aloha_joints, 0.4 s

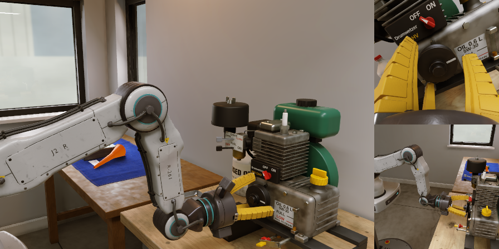R joints 6 61 112 -83 -168, 681 -64 997, 99 -10 0, -10 -97 -21, 80. Torso joints 526. Camera 79 -602 1346, 57 80 -20, 81 -58 0
[0.103, 1.071, 1.948, -1.453, -2.934, 0.80, 0.526]

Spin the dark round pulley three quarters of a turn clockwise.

[0.104, 1.072, 1.938, -1.441, -2.934, 0.44, 0.526]
